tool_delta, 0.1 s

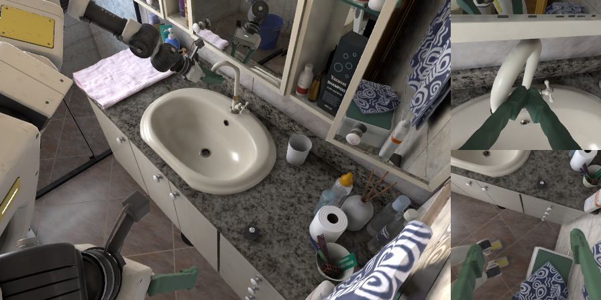R -110 498 156, 18 90 39, 94 -4 -34, 124. L -11 749 935, 72 62 33, 41 0 -91, 0. Camera 1770, 1 79 62, 100 -2 0

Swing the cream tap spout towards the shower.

R500500500 L500509499499500501500
